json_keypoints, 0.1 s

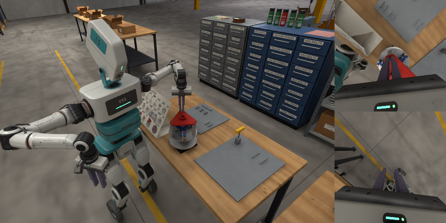R 399 -328 1028, 0 0 -100, -86 -50 0, 30. L 263 375 1035, 0 1 -100, 76 65 0, 8. Base. Camera 1042 -475 1789, -61 56 -56, 70 72 -5
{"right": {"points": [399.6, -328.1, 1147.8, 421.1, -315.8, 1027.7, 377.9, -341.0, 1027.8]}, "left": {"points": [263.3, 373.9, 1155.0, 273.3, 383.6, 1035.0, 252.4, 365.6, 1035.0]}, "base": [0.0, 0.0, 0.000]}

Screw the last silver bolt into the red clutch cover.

{"right": {"points": [399.5, -328.2, 1147.8, 421.0, -315.9, 1027.7, 377.8, -341.0, 1027.8]}, "left": {"points": [263.0, 373.8, 1149.9, 270.3, 381.1, 1030.0, 255.2, 368.1, 1029.9]}, "base": [-0.3, 0.0, 0.000]}
